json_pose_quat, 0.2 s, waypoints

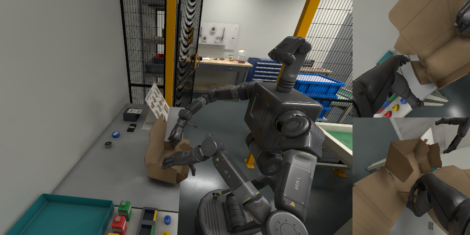R 497 -95 848, 47 2 -88, -4 100 0, 0, tips 17 36 106, 19 50 107, 7 45 63, -10 43 56, -22 42 51. L 440 193 949, 12 -3 -99, -97 22 -12, 96, tips 15 22 117, 21 -116 118, 4 -117 119, -12 -117 116, -28 -113 96. Base. Camera 451 715 1523, 3 -87 -49, -100 -6 5
{"right": {"position": [0.497, -0.095, 0.848], "rotation": [0.241, -0.018, 0.970, 0.006], "gripper": 0.000, "thumb": [0.017, 0.036, 0.106], "index": [0.019, 0.050, 0.107], "middle": [0.007, 0.045, 0.063], "ring": [-0.010, 0.043, 0.056], "little": [-0.022, 0.042, 0.051]}, "left": {"position": [0.440, 0.193, 0.949], "rotation": [0.038, -0.621, 0.781, -0.046], "gripper": 0.096, "thumb": [0.015, 0.022, 0.117], "index": [0.021, -0.116, 0.118], "middle": [0.004, -0.117, 0.119], "ring": [-0.012, -0.117, 0.116], "little": [-0.028, -0.113, 0.096]}, "base": [0.000, 0.000, 0.000]}

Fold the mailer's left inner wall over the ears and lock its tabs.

{"right": {"position": [0.497, -0.095, 0.847], "thumb": [0.020, 0.051, 0.098], "index": [0.022, 0.037, 0.097], "middle": [0.007, 0.044, 0.063], "little": [-0.021, 0.041, 0.051]}, "left": {"position": [0.454, 0.220, 0.926], "rotation": [0.042, -0.611, 0.789, -0.052], "thumb": [0.015, 0.023, 0.117], "index": [0.021, -0.115, 0.118], "middle": [0.004, -0.116, 0.119], "ring": [-0.012, -0.116, 0.116], "little": [-0.028, -0.114, 0.096]}}
